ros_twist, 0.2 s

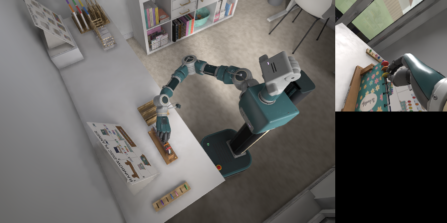R 549 -58 917, 33 42 -84, -1 90 45, 0, tips 14 43 123, 25 54 125, 7 56 125, -10 43 56, -22 42 51. Base. Camera 633 310 1990, -13 -44 -89, -95 32 -1

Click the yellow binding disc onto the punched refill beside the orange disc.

twist: {linear: {x: 0.005, y: 0.007, z: 0.050}, angular: {x: 0.00, y: 0.00, z: 0.00}}
gripper: {position: 0.000}
thumb: {thumb_x: -0.003, thumb_y: -0.015, thumb_z: 0.011}
index: {index_x: 0.002, index_y: 0.005, index_z: 0.004}
middle: {middle_x: 0.001, middle_y: 0.006, middle_z: 0.003}
ring: {ring_x: 0.000, ring_y: 0.000, ring_z: 0.000}
little: {little_x: 0.000, little_y: 0.000, little_z: 0.000}
cmd_vel: {linear: {x: 0.000, y: 0.000}, angular: {z: 0.00}}
